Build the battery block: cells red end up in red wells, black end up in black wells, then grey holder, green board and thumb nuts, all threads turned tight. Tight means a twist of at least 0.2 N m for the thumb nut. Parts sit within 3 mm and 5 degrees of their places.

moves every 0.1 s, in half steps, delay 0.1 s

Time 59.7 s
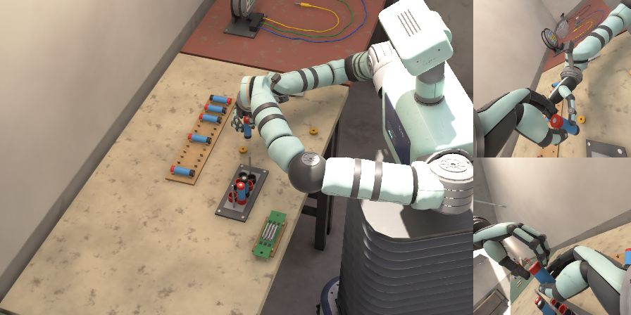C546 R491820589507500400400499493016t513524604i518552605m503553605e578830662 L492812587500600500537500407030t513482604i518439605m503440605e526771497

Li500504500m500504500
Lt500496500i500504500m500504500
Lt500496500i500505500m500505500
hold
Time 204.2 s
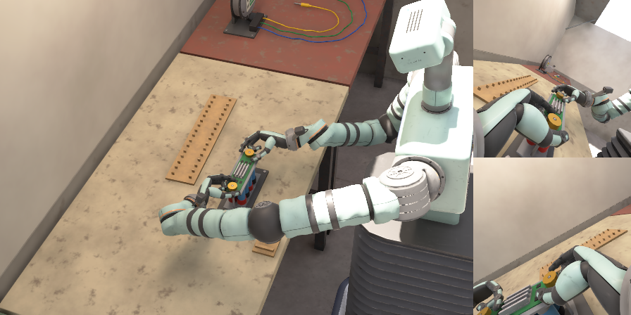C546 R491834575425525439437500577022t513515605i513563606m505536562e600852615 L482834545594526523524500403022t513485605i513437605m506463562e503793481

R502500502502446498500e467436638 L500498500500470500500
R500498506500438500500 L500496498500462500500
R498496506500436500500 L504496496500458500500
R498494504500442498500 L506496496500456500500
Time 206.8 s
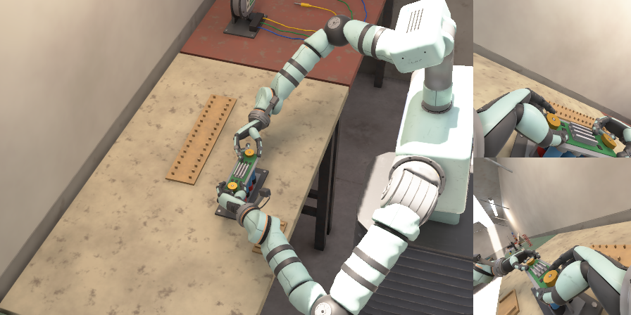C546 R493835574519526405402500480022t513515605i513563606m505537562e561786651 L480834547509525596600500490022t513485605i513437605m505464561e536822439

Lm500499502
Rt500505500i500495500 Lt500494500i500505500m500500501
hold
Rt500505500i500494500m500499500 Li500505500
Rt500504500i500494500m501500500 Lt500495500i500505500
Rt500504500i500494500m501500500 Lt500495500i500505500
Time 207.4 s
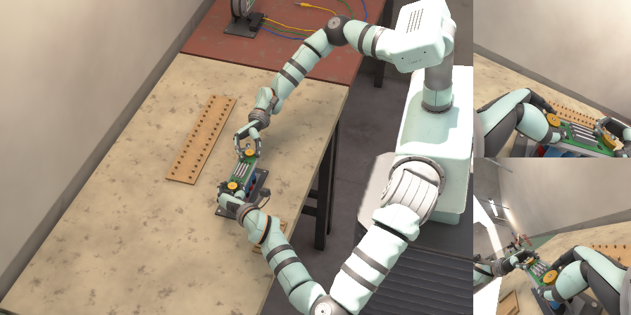C546 R493835574519526405402500480015t513520605i513558606m505536562e561786651 L480834547509525596600500490014t513479605i513442605m505464561e536822439

Rt500504500i500494500m500500501 Lt500495500i500505500
Rt500504500i500494500m499500500 Lt500495500i500505500
Rt499504500i500494500 Lt500500499i500505500
Rt499501499i500497499 Lt500500499i500506500
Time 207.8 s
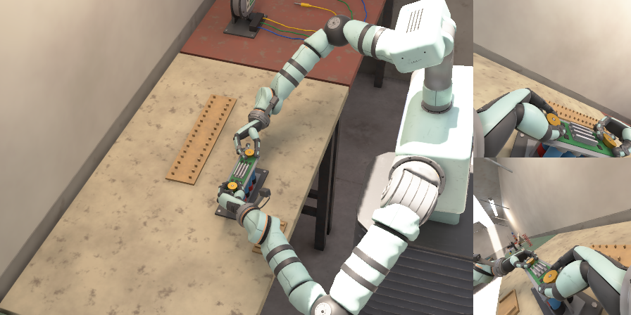C546 R493835574519526405402500480008t513524605i513552606m505537562e561786651 L480834547509525596600500490008t513476605i513447606m505464561e536822439

Rt501516495i503483493m500500499 Li501506500
Rt503530487i506470484m501500497 Lt500490498i501508497
Rt505538479i508464476 Lt502475491i504521489m500499499
Rm500500498 Lt505463482i507532479m501500497
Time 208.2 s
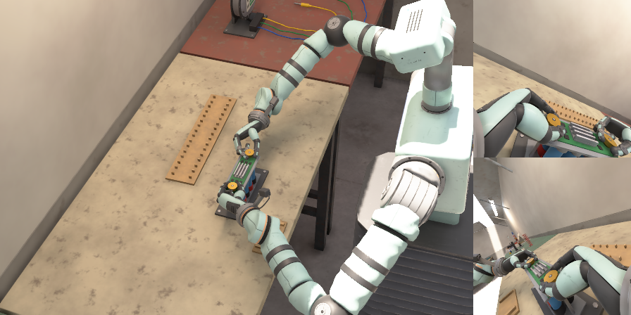C546 R493835574519526405402500480004t513527604i514548605m505538560e561786651 L480834547509525596600500490006t513476604i513451606m505464561e536822439

Ri507468478m500500498
R504494502500500500500t504535480i507469479m500500498 L504496502t505463479i507531479m500500498
R504494496m500500498 L504496508m500500498
R506494490 L505496514m500500498
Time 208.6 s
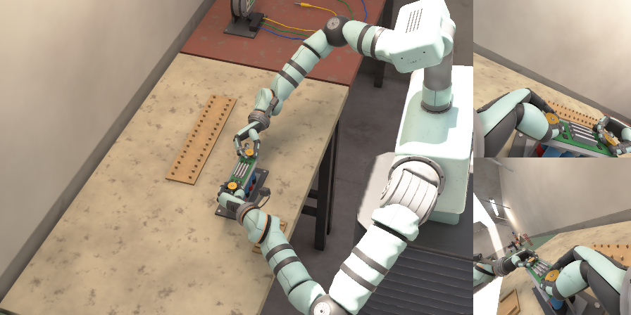C546 R493835573520526406402500480001t514528603i514545603m505540556e561787651 L480834548509526596600500490001t514472603i514455603m505461556e536823439

R507494484i506472482m500499500 L507494518t503465480i506527482m500501500
R509494482498506500500i506475483m500498500 L509494520500506500500i505524484m500501500
R509492484498518500500i506475482 L511494519500514500500t503464480i505524483m500502500
R509492484500524500500 L513494519500520500500
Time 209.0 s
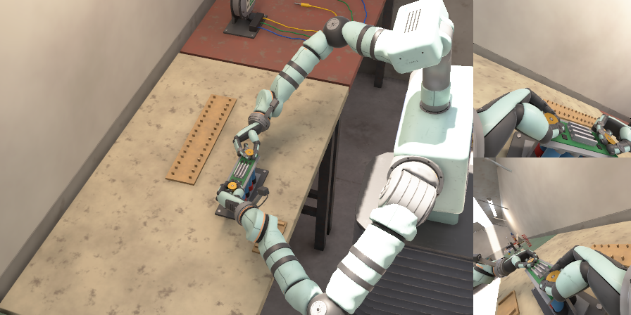C546 R492835572516526405401500483000t514527603i515539601m505540553e561787651 L480835549513526596599500487000t515473603i515460601m505460553e535822440

R509492484500522500500m501498500 L513494517502520500500
R509492484498520500500 L513494517502518498500
R511492483498520500500 L513494515500516498500
R511492483500518500500 L513494515500516498500
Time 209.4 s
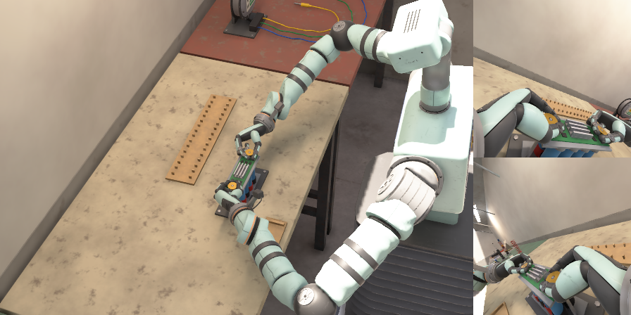C546 R491835572502526404400500498001t514526603i515538601m505540553e567793655 L481834549525526593597501474000t515472603i515461601m504461552e527811439

R511492483500518500500 L513494515502516498500
R509492482500518500500 L513494515502516498500
R509492482498518500500 L515494513500516498500
R509492482498516502500 L515494513500516498500
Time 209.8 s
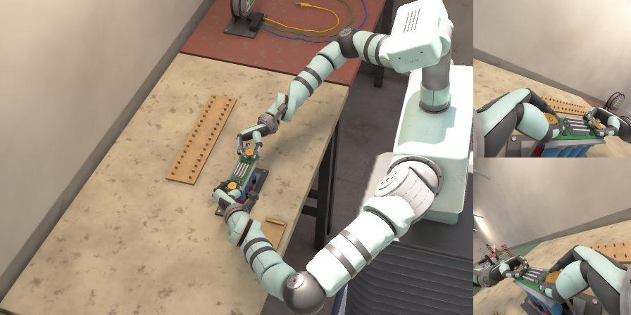C546 R491835572492527404400501509002t513525603i515539601m505541554e572802656 L481835549534526590593501464000t515473603i515461601m505461551e522801440

R509492482500518502500i505477483m500498500 L515494513502518500500
R509492482500518500500 L515494513502520500500
R509492482498520500500 L515494511500524498500
R507494482498522500500 L517492511500528498500
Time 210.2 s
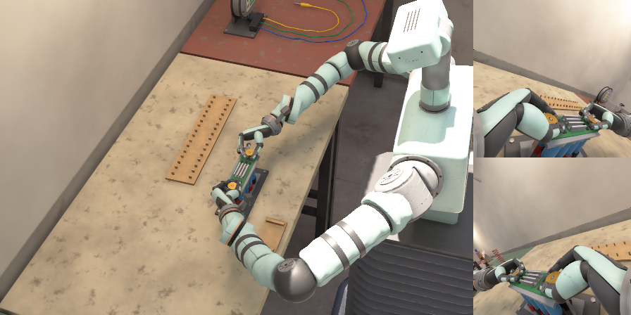C546 R490835572482527405402501519002t513525603i515539601m505542555e578812655 L482835549545526585588501453000t516473603i515461601m505462550e517794443

R507494482498522500500 L517492511500532498500
R507494482500524502500m501498500 L516492509502538498500
R507494482498528502500 L516494509500540498500
R505494482498532500500e530586424 L516494507498538498500
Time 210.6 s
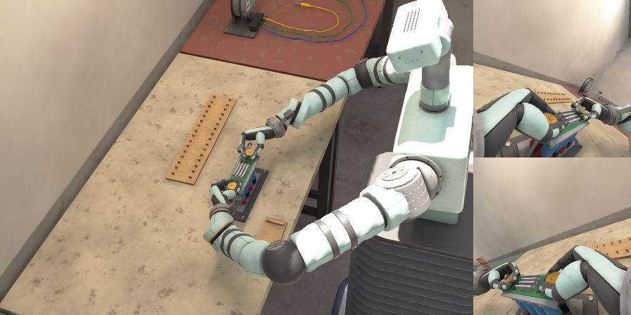C546 R490835573468527409406500533003t513525603i516538601m505542555e585826649 L483835549563526573576501435000t516471603i515461601m505462549e512787450

R505494482498534500500e526578419 L516494507500538498500
R503494482498534502500m500498500e524572411 L516492507500538498500
R503494482498532502500e521566407 L518492505500536498500
R501494484498532500500e517556403 L518492505500528498500
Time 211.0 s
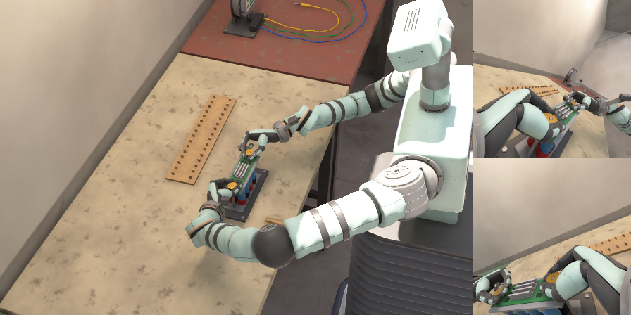C546 R489835573449527418415500553003t513525603i516538601m505543557e592840637 L483835548579527556558501418000t516472603i515460601m505463547e507786459

R501494484498534500500m500497500e515548401 L516492505500518498500
R499496484498528502500
L516492505
R501496484496506500500
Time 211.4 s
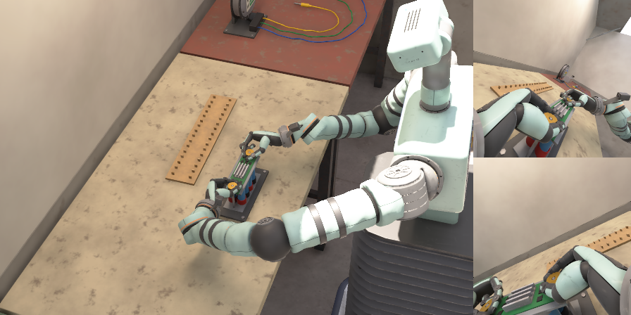C546 R489835574435527429426499568003t513525603i516537601m505544558e596849622 L484835548583526549551500414000t516471603i515460601m505463547e505787464

hold
hold
R505496488498500500500t502521493i502488493m500499500 L512492503500502500500t500481493i502513493m500500503
R510496492t500501500i500499500m500500501 L506492500500500500500t500499500i500501500m500500501
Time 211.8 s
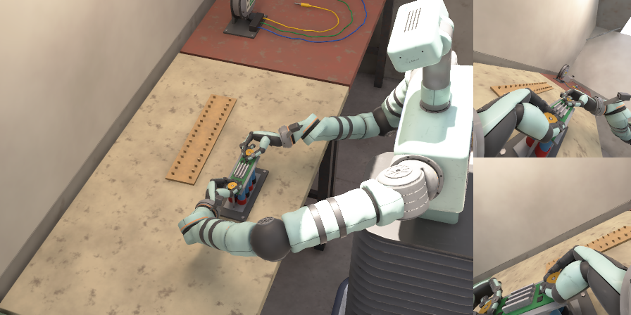C546 R489835574435527429427500568003t513525603i516537601m505544558e597850620 L484835548583526549551500414000t517471603i515460601m505463547e505787464

R512496495498500502500t500499500i500501500 L504492498t500501500i500499500
R512496497t500498500 L500492496t500500499
R514498501i500498498 L498492494t500500499i500500499
R514498503t500497500i500499499 L496494494t500501500i500499500
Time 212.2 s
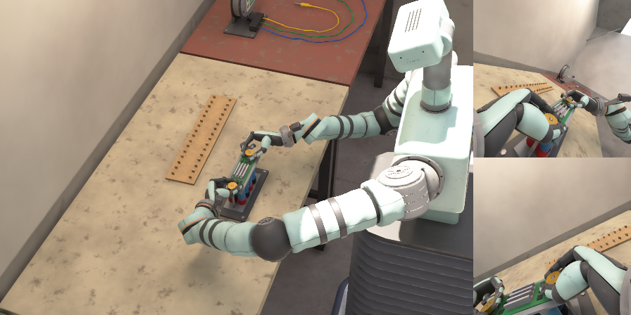C546 R490835574435527428426500567009t513523603i515544603m505546559e597849621 L483834547583526549551500414003t517475603i515456603m505463547e505787464

R512496505t500492501i499512501m500496500 L494496492t498509501i499487502m500501506
R512496507t500492501i499517501m500494501 L492496492500500500500t496512501i498482502m501501510
Rt500495501i498519500m500492503 Lt496512501i498481501m501501508
R504498504i499513500m500497501 Lt498504500i499489500m500500508
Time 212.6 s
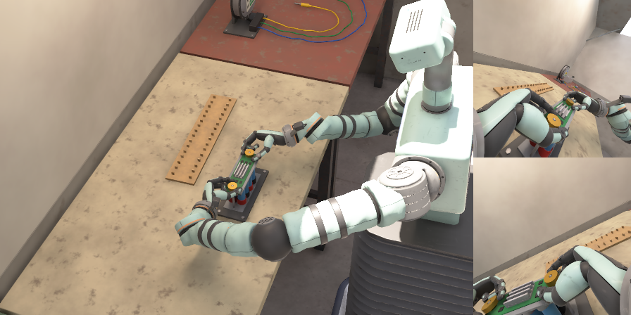C546 R492834575435526429426500567020t513516604i514558605m505541560e599850622 L482834546583526549551500414018t514483604i513441605m505464554e505787465

Ri499503500m500497502 Lt499500500i500498500m500499506
Ri500498501
R502496500t500496500i500500501 Lt500502500i500499500m500499503
R504490502t500491500i500507500 L502488500t500509500i500492500
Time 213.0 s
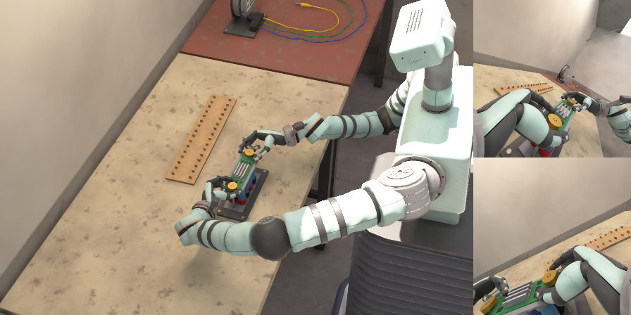C546 R492835575435526429426500568023t513515604i513565605m505537562e599850622 L481834546583526549551500414023t513485604i513436605m505464561e505787465

R506480504t500488500i500511500 L500480498t500511500i500489500
R508466506500496500500i500509500 L498466496500494500500t500509500
R508454510500488500500 L494452494500486500500
R509444514500474500500e466448586 L492442490500476500500
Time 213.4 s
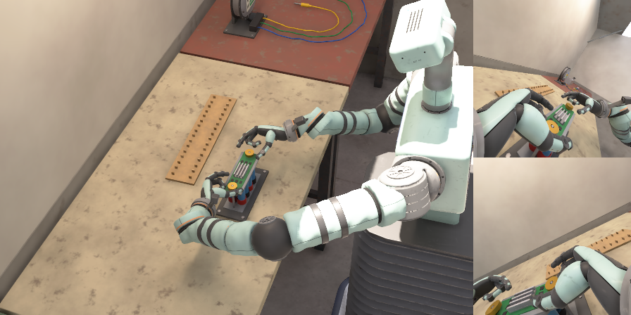C546 R493830576436526427425500566039t512504605i513575606m505537563e598849623 L481829546582526552553500416038t513495604i513426605m505463562e505785463

R509438514500462500500e460420616 L491438488500464500500
R509436516500458500500e460398620 L493436488500458500500
R509438516500458500500 L493440488500458500500
R507452512500466500500 L496452490500468500500
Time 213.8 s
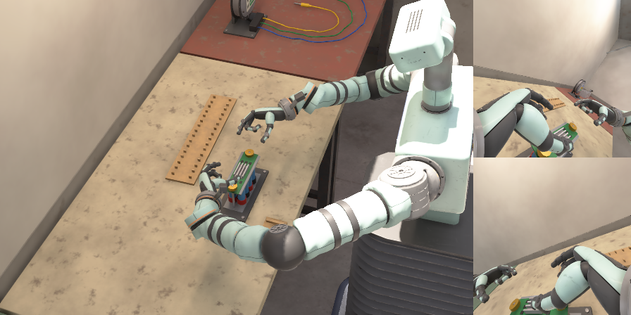C546 R495817578458526413410500543040t512503604i513576606m505537563e591834645 L478816544565526572574500433040t513497604i513425605m505463562e510776450

R504468510500478500500 L498470494500480500500
R502482506 L500486498
hold
L502496500
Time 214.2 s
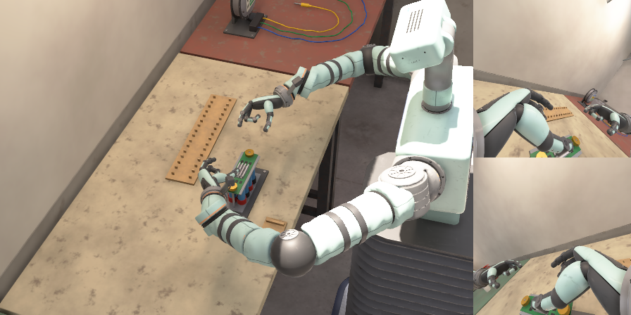C546 R495812580470526408405500531040t512503604i513576606m505537563e587818657 L476811543555526579582500443040t513497604i513425605m505463562e515772444

hold
hold
hold
R504498500
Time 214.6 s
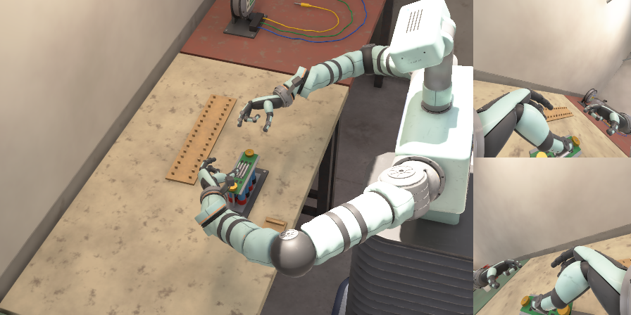C546 R495812580470526408405500531040t512503604i513576606m505537563e587818657 L476811543555526579582500443040t513497604i513425605m505463562e515772444

hold
hold
hold
hold
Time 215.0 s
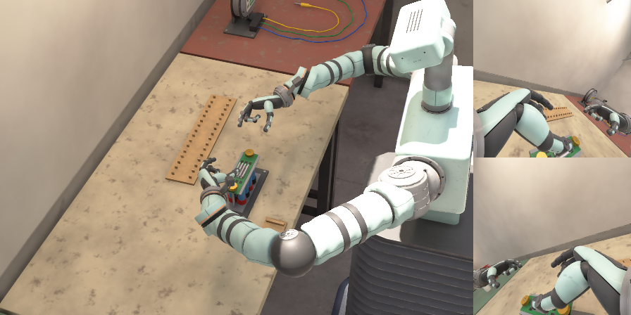C546 R496812580470526408405500531040t512503604i513576606m505537563e588818657 L476811543555526579582500443040t513497604i513425605m505463562e515772444

done
